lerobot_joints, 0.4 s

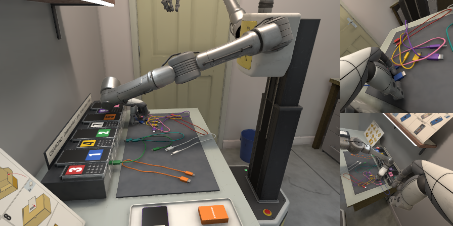R joints -25 136 63 114 142 -55 12, 478 -168 518, -12 12 -99, 72 69 0, 23, tips 15 31 134, 25 70 135, 6 71 135, -11 71 131. L joints 70 30 -91 30 -48 94 50, 647 174 9, -9 1 -100, 74 67 -6, 9, tips 17 -33 122, 18 -68 123, 7 -47 80, -11 -43 71. Torso joints 768. Base. Camera 516 1117 487, -1 -91 -41, -100 1 0
{"right_j1.pos": -25.4, "right_j2.pos": 136.2, "right_j3.pos": 63.0, "right_j4.pos": 113.8, "right_j5.pos": 142.2, "right_j6.pos": -55.0, "right_j7.pos": 12.2, "right_grip.pos": 22, "right_thumb_x.pos": 15.4, "right_thumb_y.pos": 31.2, "right_thumb_z.pos": 134.1, "right_index_x.pos": 24.5, "right_index_y.pos": 70.2, "right_index_z.pos": 135.2, "right_middle_x.pos": 6.4, "right_middle_y.pos": 70.8, "right_middle_z.pos": 135.3, "right_ring_x.pos": -11.2, "right_ring_y.pos": 71.5, "right_ring_z.pos": 131.4, "left_j1.pos": 69.8, "left_j2.pos": 29.5, "left_j3.pos": -91.3, "left_j4.pos": 29.8, "left_j5.pos": -47.6, "left_j6.pos": 94.0, "left_j7.pos": 49.7, "left_grip.pos": 8, "left_thumb_x.pos": 16.8, "left_thumb_y.pos": -32.7, "left_thumb_z.pos": 121.9, "left_index_x.pos": 18.1, "left_index_y.pos": -68.2, "left_index_z.pos": 123.4, "left_middle_x.pos": 6.8, "left_middle_y.pos": -46.9, "left_middle_z.pos": 80.4, "left_ring_x.pos": -11.0, "left_ring_y.pos": -43.5, "left_ring_z.pos": 71.2, "t1.pos": 768.1, "forward.pos": 0.0, "left.pos": 0.0, "turn_left.pos": 0.0}

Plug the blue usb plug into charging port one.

{"right_j1.pos": -25.3, "right_j2.pos": 136.2, "right_j3.pos": 63.0, "right_j4.pos": 113.8, "right_j5.pos": 142.2, "right_j6.pos": -55.0, "right_j7.pos": 12.2, "right_grip.pos": 23, "right_thumb_x.pos": 15.0, "right_thumb_y.pos": 30.9, "right_thumb_z.pos": 134.1, "right_index_x.pos": 24.6, "right_index_y.pos": 70.1, "right_index_z.pos": 135.3, "right_middle_x.pos": 6.4, "right_middle_y.pos": 70.4, "right_middle_z.pos": 135.3, "right_ring_x.pos": -11.2, "right_ring_y.pos": 71.5, "right_ring_z.pos": 131.4, "left_j1.pos": 69.8, "left_j2.pos": 29.3, "left_j3.pos": -91.3, "left_j4.pos": 29.3, "left_j5.pos": -47.6, "left_j6.pos": 94.1, "left_j7.pos": 49.5, "left_grip.pos": 1, "left_thumb_x.pos": 17.6, "left_thumb_y.pos": -36.3, "left_thumb_z.pos": 121.9, "left_index_x.pos": 18.5, "left_index_y.pos": -64.2, "left_index_z.pos": 123.6, "left_middle_x.pos": 5.9, "left_middle_y.pos": -47.0, "left_middle_z.pos": 80.2, "left_ring_x.pos": -10.8, "left_ring_y.pos": -43.5, "left_ring_z.pos": 71.5, "t1.pos": 768.1, "forward.pos": 0.0, "left.pos": -0.1, "turn_left.pos": 0.0}
